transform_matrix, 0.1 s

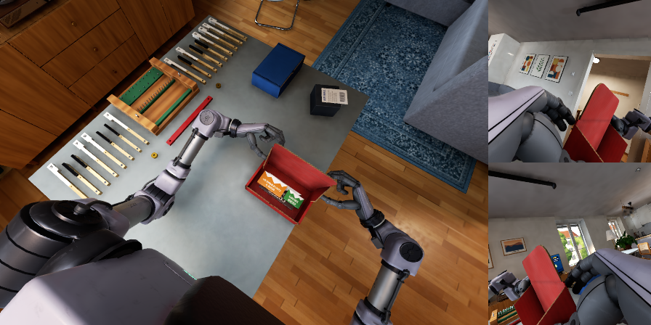R 435 -130 953, -18 92 -35, 82 34 46, 50, tips 14 14 124, 23 79 125, 5 79 126, -11 40 66, -27 37 59. L 449 74 953, -27 -90 -34, -78 41 -46, 50, tips 14 -14 124, 23 -79 125, 5 -80 125, -11 -40 66, -27 -38 60. Base. Camera 204 28 1523, 26 17 -95, 55 -84 0
right matrix: -0.545 0.818 -0.183 0.435 0.201 0.339 0.919 -0.130 0.814 0.464 -0.350 0.953; gripper: 0.050; thumb: 0.014 0.014 0.124; index: 0.023 0.079 0.125; middle: 0.005 0.079 0.126; ring: -0.011 0.040 0.066; little: -0.027 0.037 0.059
left matrix: -0.557 -0.785 -0.273 0.449 -0.141 0.413 -0.900 0.074 0.819 -0.462 -0.341 0.953; gripper: 0.050; thumb: 0.014 -0.014 0.124; index: 0.023 -0.079 0.125; middle: 0.005 -0.080 0.125; ring: -0.011 -0.040 0.066; little: -0.027 -0.038 0.060
base: 0.000 0.000 0.000

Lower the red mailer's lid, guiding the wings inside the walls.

right matrix: -0.688 0.712 -0.139 0.412 0.175 0.349 0.921 -0.128 0.704 0.610 -0.365 0.943; thumb: 0.016 0.015 0.124; ring: -0.011 0.039 0.067
left matrix: -0.698 -0.678 -0.231 0.426 -0.102 0.413 -0.905 0.074 0.709 -0.608 -0.357 0.943; thumb: 0.015 -0.015 0.124; index: 0.024 -0.079 0.125; ring: -0.011 -0.041 0.066; little: -0.027 -0.038 0.059
